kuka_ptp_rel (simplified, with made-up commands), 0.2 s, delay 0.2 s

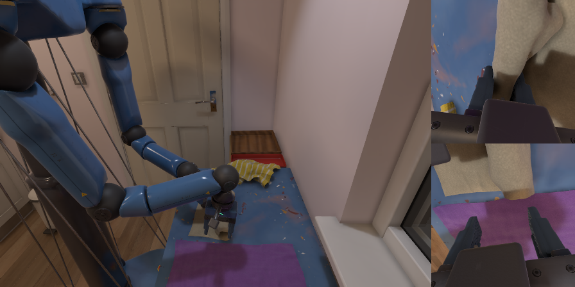R joints -15 9 90 3 -107 -71, 444 -106 892, -14 1 -99, 99 -6 -14, 66. L joints -36 -5 92 -23 -57 -49, 468 22 850, 59 -3 -81, -80 5 -59, 27. Torso joints 790. Base. Camera 494 -612 1504, -7 87 -48, 100 6 -5

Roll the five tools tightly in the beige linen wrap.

R: PTP_REL {A1 -1.55, A2 1.14, A3 -1.24, A4 0.38, A5 -0.35, A6 1.65}
L: PTP_REL {A1 -1.88, A2 -1.52, A3 -1.66, A4 -9.60, A5 5.12, A6 9.31}
L: GRIP(26.5)
